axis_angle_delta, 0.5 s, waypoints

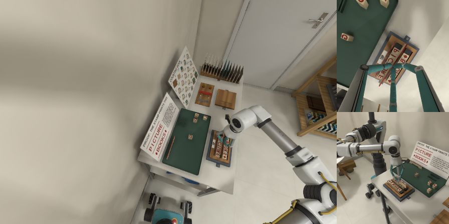R 576 -255 97, 5 -3 -100, -13 -99 2, 2, tips 0 -9 199, 5 5 199, -5 4 199. Camera 186 5 936, 53 11 -84, 20 -98 -1

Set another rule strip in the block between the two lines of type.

position: -0.5 -0.9 -1.0; rotation: -0.78 0.62 0.09 0.4; gripper: 0.0; thumb: 0.0 0.5 -0.2; index: -0.3 -0.4 -0.1; middle: 0.4 -0.3 -0.1
